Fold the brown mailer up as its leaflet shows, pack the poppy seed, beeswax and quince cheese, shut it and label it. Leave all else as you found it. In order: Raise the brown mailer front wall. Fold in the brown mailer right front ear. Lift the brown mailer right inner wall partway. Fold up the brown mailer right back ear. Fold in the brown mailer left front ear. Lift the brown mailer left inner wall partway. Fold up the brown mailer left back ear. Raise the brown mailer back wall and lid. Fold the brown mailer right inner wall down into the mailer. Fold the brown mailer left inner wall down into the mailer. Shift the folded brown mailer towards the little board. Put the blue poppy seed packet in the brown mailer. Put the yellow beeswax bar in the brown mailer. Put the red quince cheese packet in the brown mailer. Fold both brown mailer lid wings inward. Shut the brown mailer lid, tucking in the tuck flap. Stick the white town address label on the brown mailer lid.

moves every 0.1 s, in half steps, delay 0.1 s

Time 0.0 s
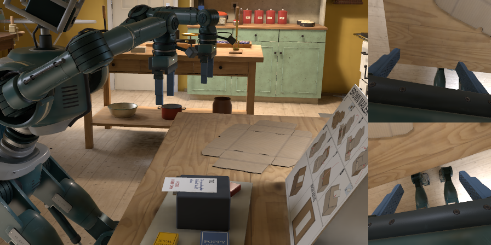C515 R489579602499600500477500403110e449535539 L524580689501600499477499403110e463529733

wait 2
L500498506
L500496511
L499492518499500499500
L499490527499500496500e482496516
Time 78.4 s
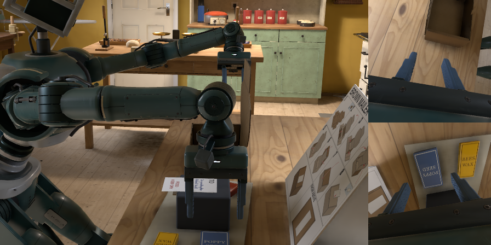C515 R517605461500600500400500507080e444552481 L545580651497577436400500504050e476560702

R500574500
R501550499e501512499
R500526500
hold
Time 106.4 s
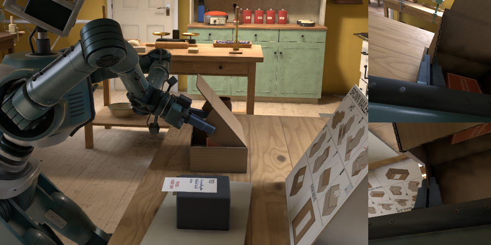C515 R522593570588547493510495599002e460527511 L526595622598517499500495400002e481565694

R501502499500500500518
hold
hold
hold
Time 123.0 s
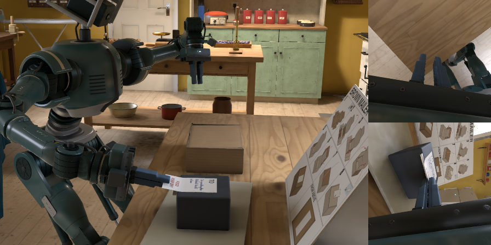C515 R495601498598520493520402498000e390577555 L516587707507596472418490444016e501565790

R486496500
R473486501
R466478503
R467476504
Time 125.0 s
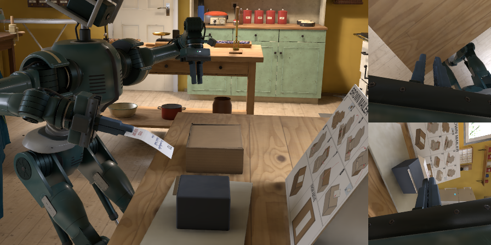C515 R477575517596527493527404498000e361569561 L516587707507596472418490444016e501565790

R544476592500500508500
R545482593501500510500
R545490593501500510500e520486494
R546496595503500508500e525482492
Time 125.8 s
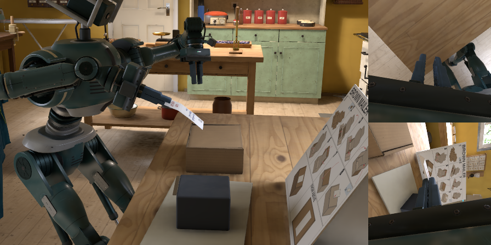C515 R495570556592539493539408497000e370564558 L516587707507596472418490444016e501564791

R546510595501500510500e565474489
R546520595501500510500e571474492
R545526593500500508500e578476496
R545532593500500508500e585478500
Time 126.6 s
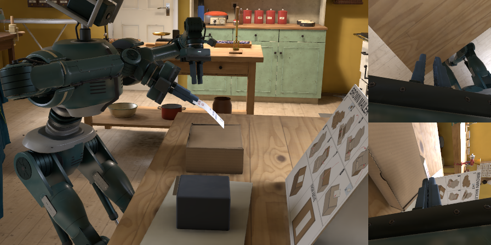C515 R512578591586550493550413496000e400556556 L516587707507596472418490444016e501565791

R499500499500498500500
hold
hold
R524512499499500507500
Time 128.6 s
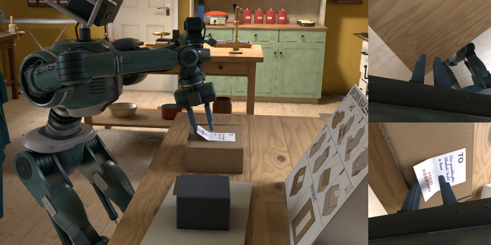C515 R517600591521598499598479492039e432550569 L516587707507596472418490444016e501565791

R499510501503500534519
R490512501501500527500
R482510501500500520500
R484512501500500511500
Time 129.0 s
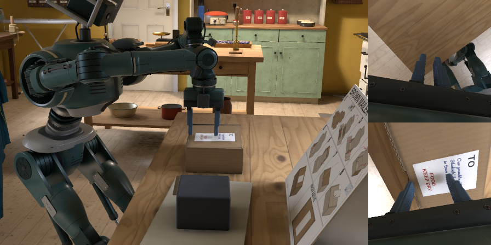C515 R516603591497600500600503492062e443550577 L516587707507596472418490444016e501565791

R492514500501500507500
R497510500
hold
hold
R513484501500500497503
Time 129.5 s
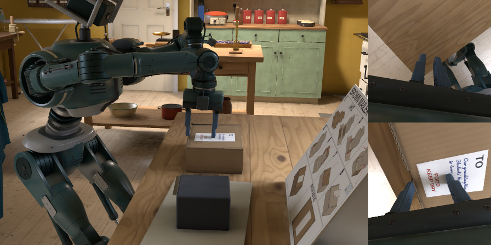C515 R515604591494600501599506492063e444551577 L516587707507596472418490444016e501565791

R528466503500500494507
R545478500500500492500
R551510497499500493500
R534534497499500496500
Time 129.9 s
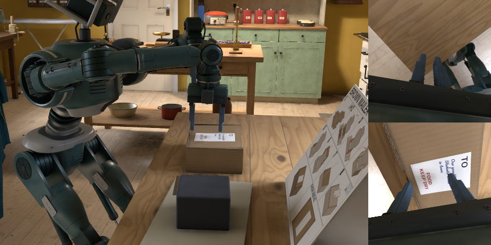C515 R520599591498600501600502492070e447550581 L516587707507596472418490444016e501565791

R514530500
R501490499
R496450499
R482428499
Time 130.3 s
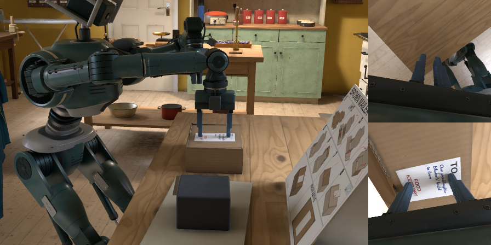C515 R525603591499600500600501492070e450552583 L516587707507596472418490444016e501565791

R463432494500500500505
R445450490
R432466489500500500500
R425474487
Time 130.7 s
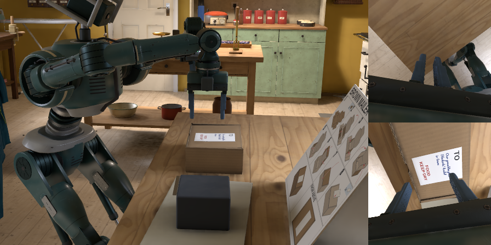C515 R516588590500600500600500492075e440544577 L516587707507596472418490444016e501565791

R422474487500500500505
R424474489e432484463
R424476489e432484469
R422476487
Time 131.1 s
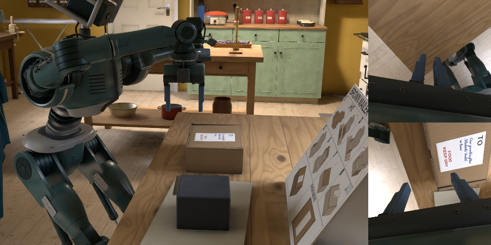C515 R501583587501600500600499492080e429541570 L516587707507596472418490444016e501565791

R429478489
R456486493
R484494499
hold
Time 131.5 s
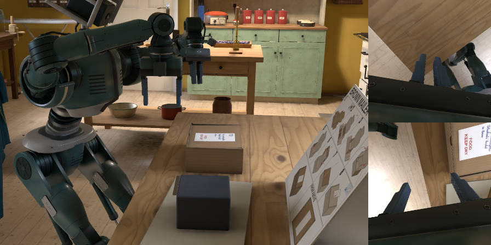C515 R487579585501600500600499492080e417540565 L516587707507596472418490444016e501565791

hold
R525530511
R549560524
R558572530
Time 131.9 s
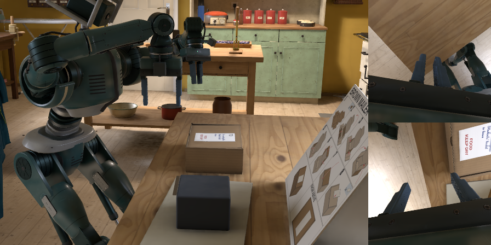C515 R491583587500600500600500492080e421542566 L516587707507596472418490444016e501565790

R555572530
R544576521
R531574514
R516554507
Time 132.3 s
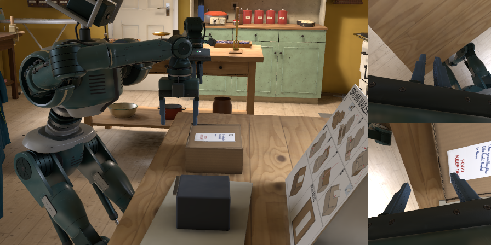C515 R500597592499600500600501492080e429546568 L516587707507596472418490444016e501565790

R504530501
R500506500
R496486499
R487450496
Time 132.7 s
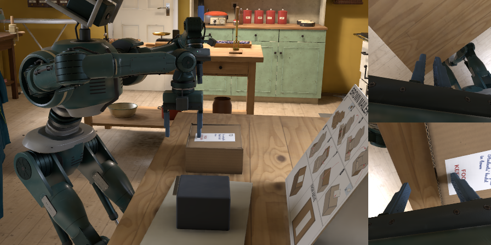C515 R502604593500600500600500492080e431549568 L516587707507596472418490444016e501565791

R473418490
R451416482
R432430474
R422436473
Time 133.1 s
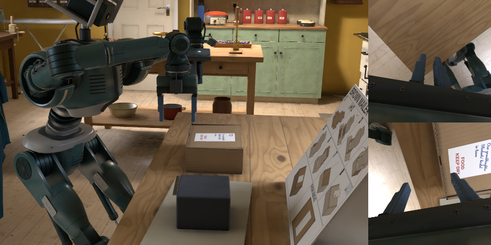C515 R494589590500600500600500492080e422543566 L516587707507596472418490444016e501565791

R427440474
R455464483
R484488493
Re497492503
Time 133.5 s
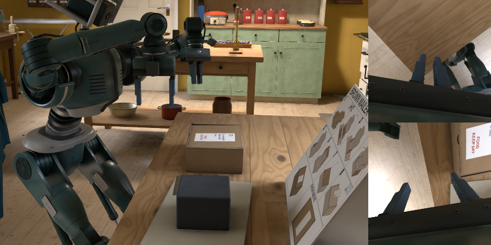C515 R482579586501600500600499492080e413541563 L516587707507596472418490444016e501565791

hold
hold
R500500500
hold
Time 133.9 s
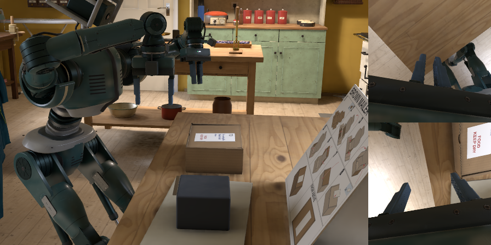C515 R482579586500600500600500492080e412540563 L516587707507596472418490444016e501565790

hold
hold
hold
hold
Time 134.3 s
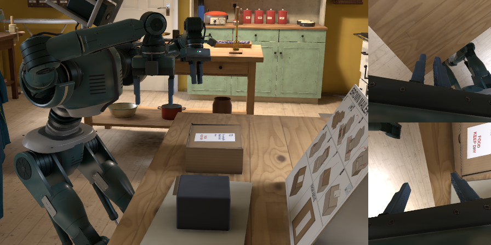C515 R482579586500600500600500492080e413540563 L516587707507596472418490444016e501565790

hold
hold
hold
hold
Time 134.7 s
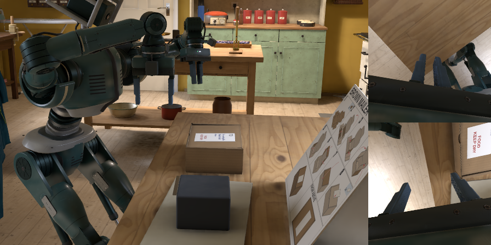C515 R482579586500600500600500492080e413540563 L516587707507596472418490444016e501565790

done
